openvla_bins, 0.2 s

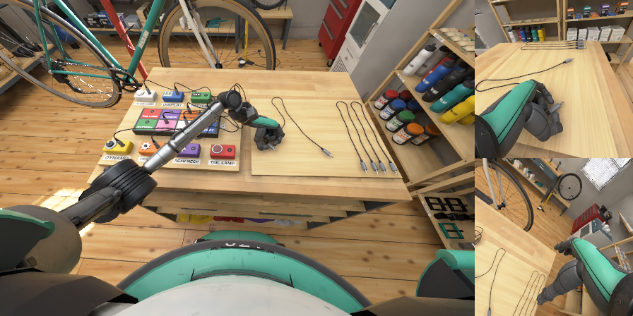R 327 -353 255, 1 51 86, 5 -86 51, 96, tips 15 -12 123, 21 106 124, 4 106 125, -13 107 122, -28 104 102. L 118 -35 557, 22 83 52, -90 38 -22, 9, tips 18 -29 106, 18 -64 107, 6 -43 74, -10 -40 66, -22 -39 60. Base. Head 3 53. Camera 468, -1 -51 -86

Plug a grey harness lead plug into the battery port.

128 128 128 128 128 128 255 128 128 128 128 128 128 128 128 128 128 128 128 128 128 128 128 128 128 128 128 128 27 128 128 129 128 127 129 128 128 128 128 128 128 128 128 128 128 128 128 128 128
